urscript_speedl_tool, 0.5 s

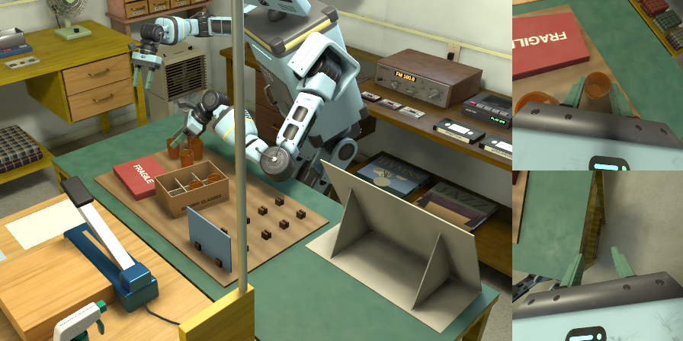R -454 835 1969, -22 87 -45, -90 0 44, 50. L -282 892 1615, -71 71 -2, -4 -1 100, 45. Base. Camera 966, 0 53 85, 100 0 0

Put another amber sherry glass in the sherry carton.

speedl(in_tool([0.000, 0.000, 0.000, 0.00, 0.00, 0.00]), a=5) # right
rq_move(140) # right
speedl(in_tool([0.060, -0.004, -0.060, 0.00, 0.00, 0.00]), a=5) # left
rq_move(169) # left
set_base([0.000, 0.000, 0.000])
